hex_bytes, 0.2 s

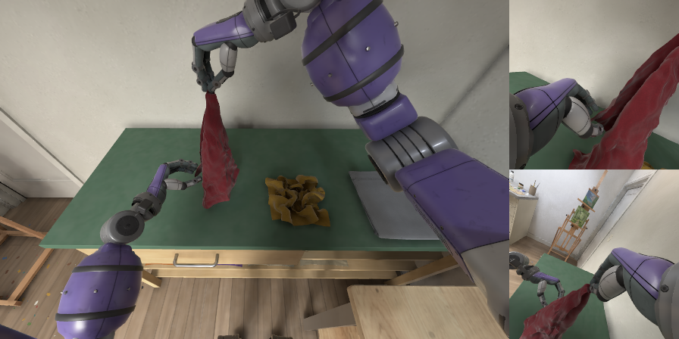R -88 179 375, -28 96 7, -92 -29 26, 0, tips 14 46 121, 16 58 125, 4 50 122, -13 51 122. L -176 429 363, 76 40 52, 46 24 -86, 28, tips 15 -26 124, 21 -68 125, 4 -69 125, -12 -69 122. Base. Head 0 49. Camera 718, 0 75 66, 100 0 0

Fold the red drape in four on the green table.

800800800800800800FFF8008008008008008008008008008008008008087CD866800800800B58800800800800800800800800800800800800800800800800800
